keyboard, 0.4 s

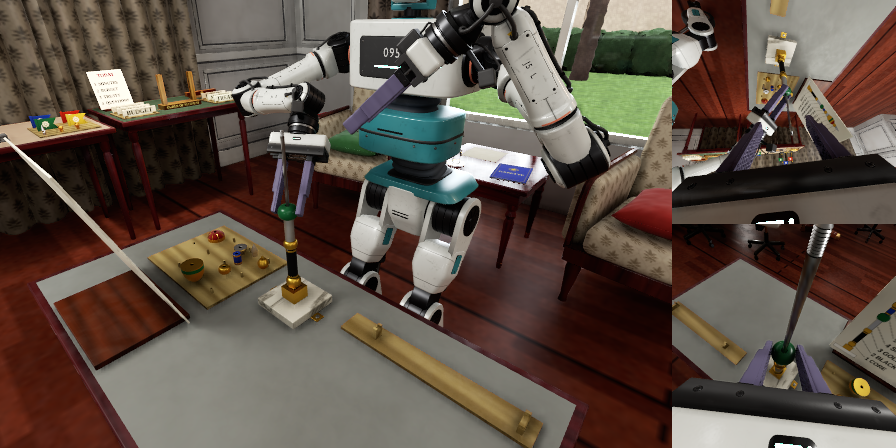R -107 353 720, -16 76 -63, -97 0 25, 43. L 43 153 671, -67 69 28, -38 0 -92, 80. Camera 604, -1 48 88, 100 1 0

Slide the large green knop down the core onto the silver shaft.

R> z16
